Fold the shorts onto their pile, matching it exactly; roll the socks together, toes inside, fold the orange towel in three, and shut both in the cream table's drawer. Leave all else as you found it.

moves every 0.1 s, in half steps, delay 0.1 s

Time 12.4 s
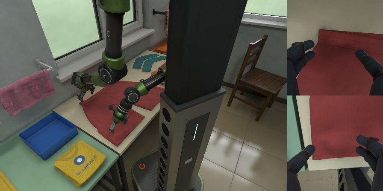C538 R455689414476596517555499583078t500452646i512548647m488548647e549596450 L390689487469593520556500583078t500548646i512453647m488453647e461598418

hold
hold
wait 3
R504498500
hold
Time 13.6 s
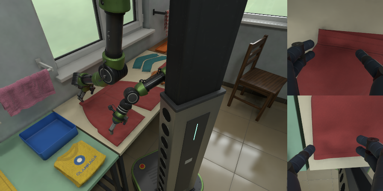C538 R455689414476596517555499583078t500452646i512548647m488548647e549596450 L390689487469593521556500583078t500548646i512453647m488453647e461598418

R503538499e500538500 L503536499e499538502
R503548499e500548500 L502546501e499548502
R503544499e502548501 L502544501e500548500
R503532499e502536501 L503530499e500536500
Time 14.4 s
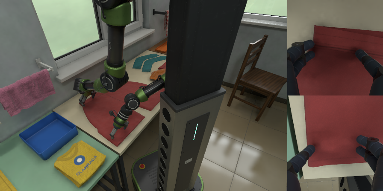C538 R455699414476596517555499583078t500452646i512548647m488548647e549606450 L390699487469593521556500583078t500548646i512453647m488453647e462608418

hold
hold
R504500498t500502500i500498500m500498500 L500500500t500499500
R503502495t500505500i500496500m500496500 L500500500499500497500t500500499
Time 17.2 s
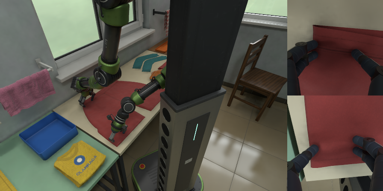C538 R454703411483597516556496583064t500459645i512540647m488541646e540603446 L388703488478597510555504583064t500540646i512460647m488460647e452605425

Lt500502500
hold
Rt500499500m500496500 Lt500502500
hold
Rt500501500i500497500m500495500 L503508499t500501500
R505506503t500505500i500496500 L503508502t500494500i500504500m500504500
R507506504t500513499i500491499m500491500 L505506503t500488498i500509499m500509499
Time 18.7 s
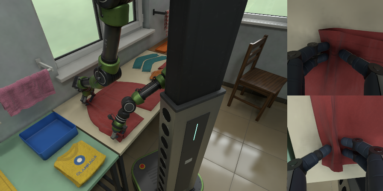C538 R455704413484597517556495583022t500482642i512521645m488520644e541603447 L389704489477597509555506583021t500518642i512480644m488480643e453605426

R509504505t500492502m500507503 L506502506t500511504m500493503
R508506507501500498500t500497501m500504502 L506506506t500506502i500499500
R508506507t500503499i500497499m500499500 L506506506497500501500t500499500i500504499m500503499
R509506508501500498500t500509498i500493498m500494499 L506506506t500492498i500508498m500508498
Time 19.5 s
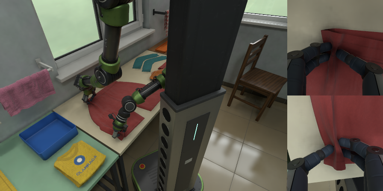C538 R457704415485597519555492583001t500494638i512511642m488513643e543604447 L391704492475597506555509583001t500506638i512489642m488488642e453605427

R507502504t500508498i500492498 L506500506499500502500t500492498i500509498m500510498
R507502504503500499500t500508498i500491498 L506500506t500491497i500510497
R509502505m500490497 L506500506t500490496i500511497m500511497
R509502505t500511496i500488496m500488496 L506502506499500502500t500488495i500513496m500512496
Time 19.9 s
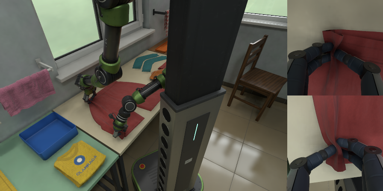C538 R457704415486597520555491583000t500495639i512511643m488512643e543604448 L391704492475597505555510583000t500506639i512489643m488489643e453605427

R509502505501502498500t500512494i500487495m500486495 L505502507t500487494i500514495m500514495
R508504507t500513494i500486495m500486495 L506502506t500486493i500515494m500514495
R508504507t500514493i500486494m500485494 L506502506t500486493m500515495
R508504507i500485494m500485494 L506502506
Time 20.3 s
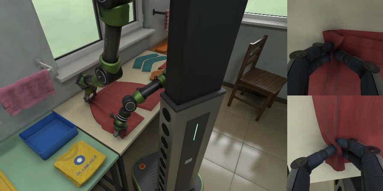C538 R458704416487597521556490582000t500495640i512510644m488511644e544604448 L392704493474596505555511583000t500506640i512489644m488489644e454605427

Lt500485493m500515494
Rm500485494 Li500516493
R506504501t500515493i500485493 Lt500485492
Lt500485492m500516494
R506504501m500484493 Li500517493
Rt500515492
Ri500484493 Lm500516493
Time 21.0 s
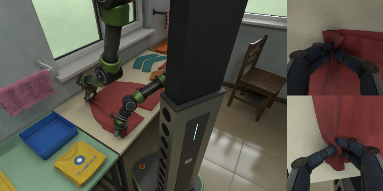C538 R458704417487597521556490582000t500495640i512510645m488511644e544604448 L392704494474596505555511583000t500506641i512489645m488489644e454605428

Lt500484492
hold
hold
Lt500484491m500517493
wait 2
R505496503 L502498501
R507486504 L502492501
R507474504499500502500 L503484502i500518492
R507462504 L503476502499500502500
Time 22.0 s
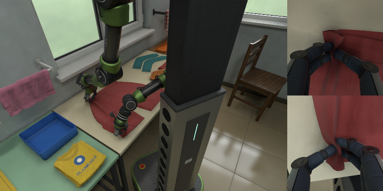C538 R458702417487597521556490582000t500495640i512510645m488510645e545605449 L392703494474597505555510583000t500505641i512489645m488490645e454606427

R508452507499500502500t500516492 L503470502
R508446509497500501500 L502466501
R510446510496500502500 L502466504499500502500
R511446513496500502500m500483493 L504468505496500502500
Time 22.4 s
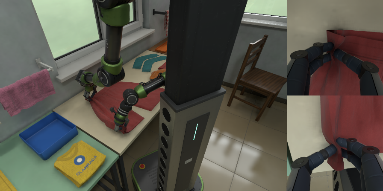C538 R460693419486597519556492583000t500495641i512510645m488511645e553607453 L393697494474596504555511583000t500506641i512490645m488490645e457607425

R513448517495500504500 L507470508
R516448521494500503500i500483492m500483492 L509470512495500504500
R520452525494500503500m500483492 L511470513495500504500
R522452526495500504500t500516491 L513470514495500504500
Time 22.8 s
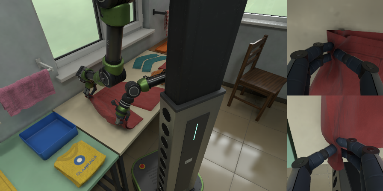C538 R462683423484597515556496583000t500495641i512510645m488510645e561609456 L394692496472596501555515582000t500506641i512490645m488490645e459607425

R523454529494500506500 L513472517494500503500
R523456529493500505500 L513474517494500503500
R523458532492500507500 L512476519493500505500
R524460535492500507500 L515478518493500505500
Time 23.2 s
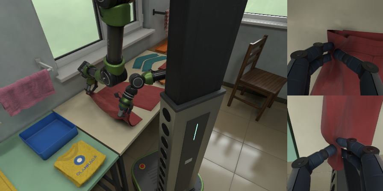C538 R466675428480597511556502583000t500495641i512510645m488510645e569609459 L396688499469595497554520582000t500505641i512490645m488490645e460607425

R527464537492500507500 L516478521493500505500
R527466537490500506500 L516478521494500506500
R529468538490500506500 L516478521494500506500
R529468538492500507500 L518480522493500505500
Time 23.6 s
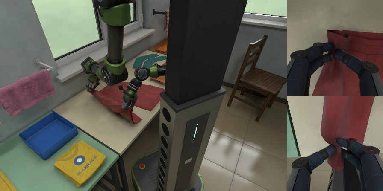C538 R470669435476597505556510583000t500495641i512510645m488510645e578609461 L398684503466594493553525581000t500505641i512490645m488490645e461607427

R530472540492500507500 L518482522493500505500
R531474543492500507500 L518484522493500505500
R531476543490500506500 L518486522493500505500
R533478542489500507500 L517486523492500507500
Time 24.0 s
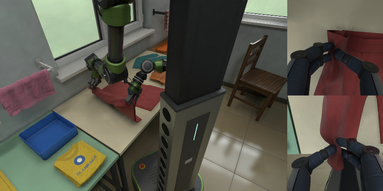C538 R475664442472596499555517582000t500495641i512510645m488510645e587609461 L401681507463592489552531580000t500505641i512490645m488490645e461606430

R532480544489500507500 L518488524492502507500
R532482544489500507500 L518488524492502507500
R531486546490500506500 L518488524491500504500
R531488546489500507500 L518490524491500504500
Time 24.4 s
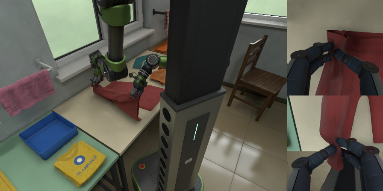C538 R480661449468595493554524581000t500495641i512510645m488510645e592607459 L404679511460590484552536578000t500505641i512490645m488490645e461606433

R533490547491500508500 L517494523492500507500
R534492545491502508500 L518496524492500507500
R534496545489502507500 L519496523492500507500
R534498545489500507500 L518494524492500507500
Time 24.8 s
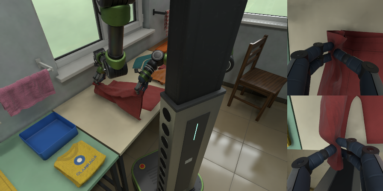C538 R486659458464592486553532578000t500495641i512510645m488510645e597606453 L406679515457588479550543575000t500505641i512490645m488490645e460604438

R533498547489500507500 L518498524492500507500
R531498546489500507500 L517498526493500505500
R531500546489500507500 L518500524491500504500
R531502546490500506500 L517500523490500506500
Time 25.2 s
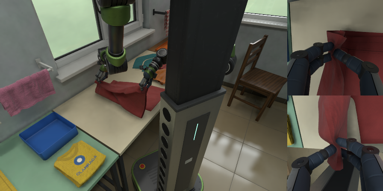C538 R492659467459589479551541576000t500495641i512510645m488510645e597605446 L410678520454585474548548573000t500505641i512490645m488490645e460602443

R533504547490500506500 L518502524492500507500
R532506544490500506500 L517502523492500507500
R531510543491500508500 L518504522493500505500t500484491
R527512537492500507500 L514504520493500505500
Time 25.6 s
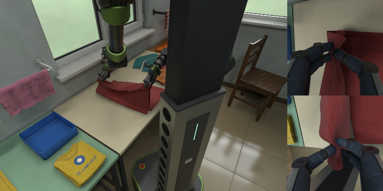C538 R497660475455585473549548573000t500495641i512510645m488510645e592606442 L412679524450581469546555570000t500505641i512490645m488490645e460599450

R523510529493500505500 L513504514
R516506521 L510502510496500502500
R509504512497500501500
hold
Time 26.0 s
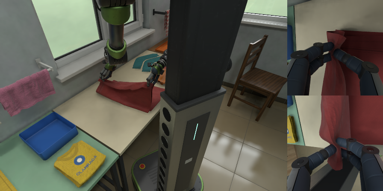C538 R501661481452583470547553570000t500495641i512510645m488510645e586607442 L415680527449579466545558568000t500505641i512490645m488491645e460596457

hold
L501498498
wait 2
R501498498
hold
R499498497 L499498497
hold
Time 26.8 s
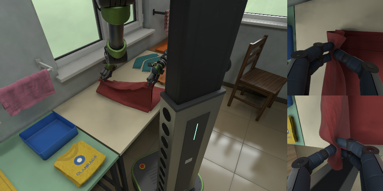C538 R501662481453583470547553570000t500495641i512510645m488510645e586607442 L415680527449579466545558568000t500505641i512490645m488491645e460596457

hold
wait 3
R500498496 L499498497
L498498496 B501499500
R498500492 L497498494 B502498500
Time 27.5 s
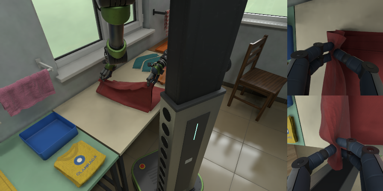C538 R501661481453583470547553570000t500495641i512510645m488510645e587607442 L414680527449579466545558568000t500505641i512490645m488491645e460596457

R498500492 L496498491 B502496500
R496500491 L494498490 B502496500
R495498488 L494498487 B503495500
R493498484 L493498484 B503494499
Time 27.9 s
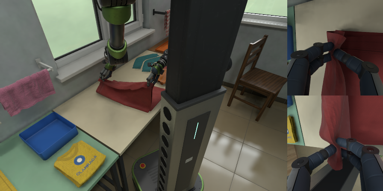C538 R501662481453583470547553570000t500495641i512510645m488510645e588607443 L414680527449579466545558568000t500505641i512490645m488491645e461596457

R492498482 L492498482 B504493499
R490498481 L490498481 B504493500
R489498480 L490498478 B505492500
R487500479 L487498479 B505491499
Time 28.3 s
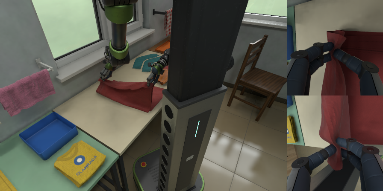C538 R501661481453583470548553570000t500495641i512510645m488510645e591606446 L415680527449579467545558568000t500505641i512490645m488491645e462598457

R486500476 L486498476 B506490499
R487500474 L485498473 B506489500
R485498473 L485500470 B506489500
R486498471 L484498472 B506488499
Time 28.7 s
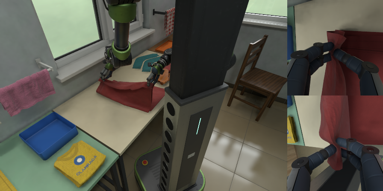C538 R501662481453583470548553570000t500495641i512510645m488510645e596606451 L415680528449579467545558568000t500505641i512490645m488491645e465600457

R483498469 L481498468 B507488499
R484500468 L481498468 B508487500
R481500468 L481498468 B508487500
R481498468499498502500 L480500466 B508487499
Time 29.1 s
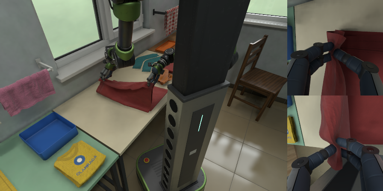C538 R501662481453583470548553570000t500495641i512510645m488510645e602606457 L415679528449579467545558568000t500505641i512490645m488491645e468602458

R480498466 L480498466 B508487499
R481498464 L480498463 B508486499
R480498463500500500500 L478498462499498502500 B508485499
R481498464 L480498463 B508485499
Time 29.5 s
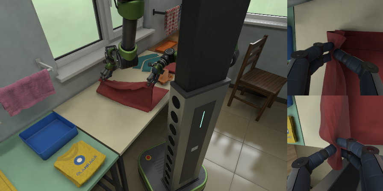C538 R501662481453583469547553570000t500495641i512510645m488510645e607606465 L415680528449579467546558568000t500505641i512490645m488491645e472603459

R481498464 L480498463 B508485500
R481500464 L479498465 B509485500
R479500465 L477498464 B509486499
R479500465 L477500464 B508486499
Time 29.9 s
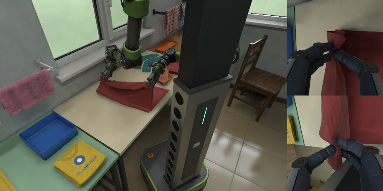C538 R502662481453583470548553570000t500495641i512510645m488510645e614606477 L415679528448579466545558568000t500505641i512490645m488491645e478605462

R479498465 L477500464 B508486499
R480498463 L480498463 B508485499
R481498464 L481498464 B508486499
R480498466 L480498466 B508486500
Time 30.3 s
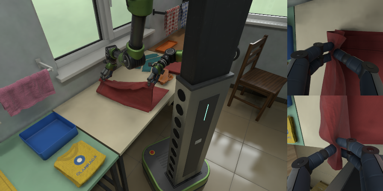C538 R502662481453583470548553570000t500495641i512510645m488510645e618606486 L415680528448579466545558568000t500505641i512490645m488491645e483606464

R482498467 L480498466 B508487500
R481498468 L480498466 B508487499
R483500469500498500500 L481498468 B507487499
R483498469 L481498468 B507488499
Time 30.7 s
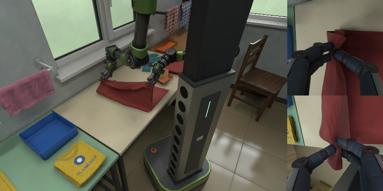C538 R502662481453583470548553570000t500495641i512510645m488510645e620607495 L415680528448579466545558567000t500505641i512490645m488491645e487607467

R485498470 L485498470 B506489499
R486498471 L485500470 B506489499
R487500474 L485500473 B506490500
R488498477 L486498476 B506491500
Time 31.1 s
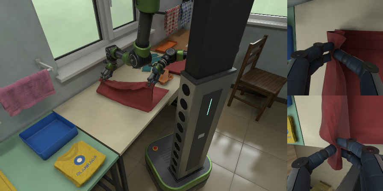C538 R502662481453583470548553570000t500495641i512510645m488510645e621607500 L416680528448579467545558567000t500505641i512490645m488491645e490607469

R487498479 L487498479 B505491500
R489498480 L489498480 B505492500
R490500481 L490498481500498500500 B504493500
R492500482 L491498483 B503493499
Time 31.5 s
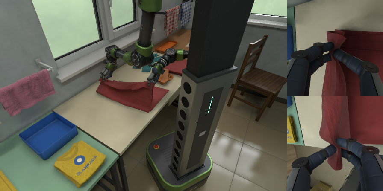C538 R502661481453583470548553570000t500495641i512510645m488510645e621608505 L415680528448579467545558567000t500505641i512490645m488491645e492608471

R493498484 L493498484 B503494499
R496498486 L495498485 B503496500
R496498491 L495498488 B502497500
R496500491 L495500493 B502497500
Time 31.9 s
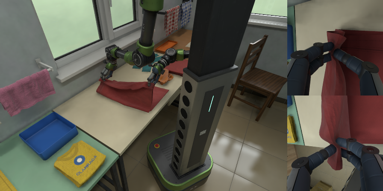C538 R502662481453583470548553570000t500495641i512510645m488510645e622608508 L415680528448579466545558568000t500505641i512490645m488491645e494608473

L499498495
R500498496 L500498496 B501499500
hold
hold
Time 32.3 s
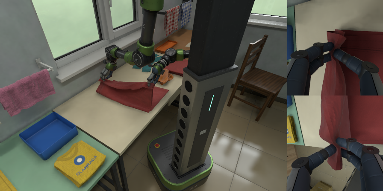C538 R502662481453583470548553570000t500495641i512510645m488510645e621608509 L415680528448579466545558568000t500505641i512490645m488491645e494608473

hold
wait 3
R508500507499500502500 L505498503499500502500
R512502516496500502500 L508498507496500502500
R519506527493500505500 L509500512495500504500
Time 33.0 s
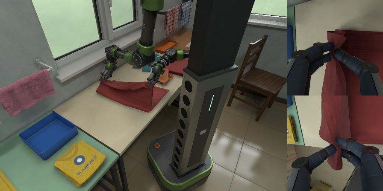C538 R502662482452582469547553570000t500495641i512510645m488510645e622608509 L416680528448578466545559567000t500505641i512490645m488491645e495608473

R524512535492500507500 L512502516493500505500
R527518541489500507500 L514504520493500505500
R530520545489500507500 L517504523492502507500
R530522545489500507500 L517508523492502507500
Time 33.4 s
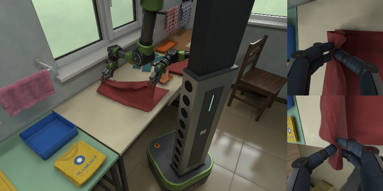C538 R505664487450579465545558567000t500495641i512509645m488510645e624608507 L417680530446576463543563565000t500505641i512490645m488491645e494607475

R532526541491500508500 L516510521492500507500
R529530538492500507500 L515514518493500505500
R525530533492500507500 L513514517494500503500
R520526525493500505500 L511514513496500502500
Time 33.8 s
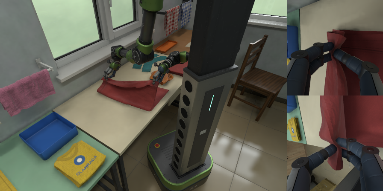C538 R510668495446574460542565563000t500495641i512509645m488510645e625607503 L420682534443571459541568561000t500505641i512490645m488491645e493607479

R515520518 L508510509496500502500
R508510509497500501500 L504506505
hold
hold
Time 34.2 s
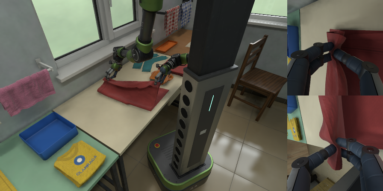C538 R513672499444571457541568561000t500495641i512509645m488510645e623608502 L421685537442569457540570559000t500505641i512490645m488491645e492606482

hold
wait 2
Re503508499 L503496499e501508498
Re506516497 Le503518495
Re510526494 Le506530494
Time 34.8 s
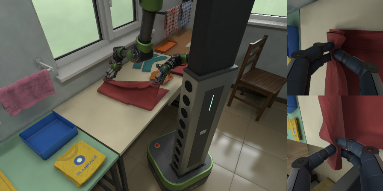C538 R513672499444571457541568561000t500495641i512509645m488510645e623608502 L421684537442569457540570559000t500505641i512490645m488491645e492606482

Re513532494 Le505538491
Re513538494 Le505544491
Re513540494 Le505546491
Re513542494 Le504548493
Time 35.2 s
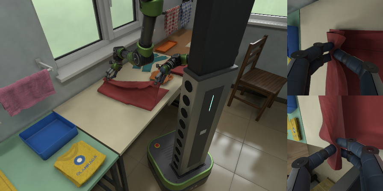C538 R513672499444571457541568561000t500495641i512509645m488510645e625613501 L421684537442569457540570559000t500505641i512490645m488491645e493612480

Re512542495 Le503548495
Re510540494 Le502544497
Re507536495 L500498500e501538498
R503500499e506528497 L500500500e501530498
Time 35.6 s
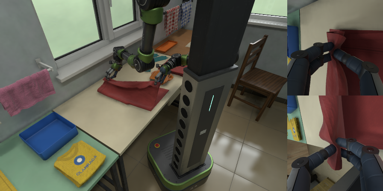C538 R513672499444571457541568561000t500495641i512509645m488510645e627621500 L421684537442569457540570559000t500505641i512490645m488491645e494621479

Re504520498 Le500522500
hold
R501500498
hold
